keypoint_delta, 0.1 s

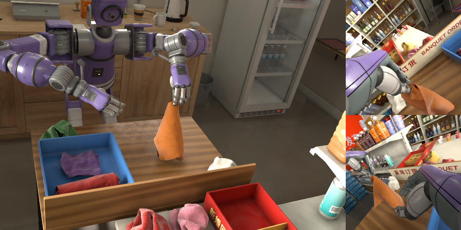R -96 686 1158, 69 50 52, 61 0 -79, 27, tips 15 26 124, 21 68 125, 4 68 125, -13 69 121. L 117 653 1173, 8 99 -7, -29 9 95, 0, tips 16 -39 126, 23 -51 126, 4 -48 126, -13 -47 121. Base. Camera 927, 8 52 85, 99 -16 0

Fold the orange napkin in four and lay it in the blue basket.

R500500500503501496497501503t500500500m500500500 L491463519503499497502498497t501477491i497513495m501506497r500500500 B500500500
